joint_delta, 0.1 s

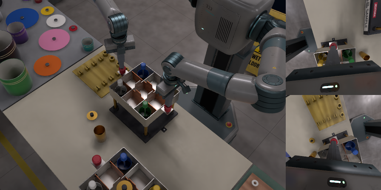R joints 97 49 -92 120 -84 91 12, 519 -233 1056, 0 0 -100, -86 51 0, 0. L joints 109 25 -107 114 -77 75 -6, 521 72 1056, 0 0 -100, 100 -1 0, 0. Torso joints 758. Base. Camera 1089 481 2111, -40 -40 -82, -71 70 1

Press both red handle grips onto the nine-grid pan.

R492500497502491494501500 L493500496502491495503500 B500500500
